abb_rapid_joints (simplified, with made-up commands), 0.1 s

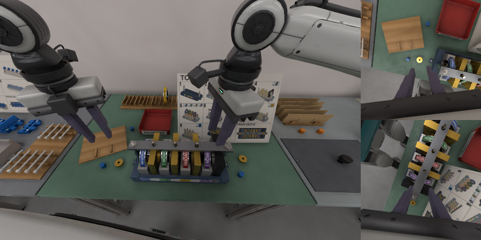R joints 103 23 -82 106 105 -99 -28, 384 -55 191, 0 0 -100, 92 39 0, 46. L joints 126 71 -104 129 112 -98 88, 323 286 189, 0 0 -100, 51 -86 0, 35. Torso joints 357. Base. Head 10 46. Camera 150 14 477, 69 12 -72, 17 -99 0
T_ROB_R: MoveAbsJ [102.6,23.4,-82.2,105.7,104.8,-99.2,-28.5], v10, fine, tool0;
T_ROB_R: g_MoveTo 45.8;
T_ROB_L: MoveAbsJ [125.7,70.8,-104.2,128.6,111.5,-98.2,88.4], v10, fine, tool0;
T_ROB_L: g_MoveTo 34.9;
Set_torso [357.0];
Set_base [0.0,0.0,0.0];
Set_head [9.7,45.9];

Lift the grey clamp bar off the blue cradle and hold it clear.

T_ROB_R: MoveAbsJ [103.1,15.2,-82.5,101.8,104.8,-97.6,-17.5], v400, fine, tool0;
T_ROB_L: MoveAbsJ [124.6,70.5,-103.1,128.3,111.5,-98.2,79.6], v50, fine, tool0;
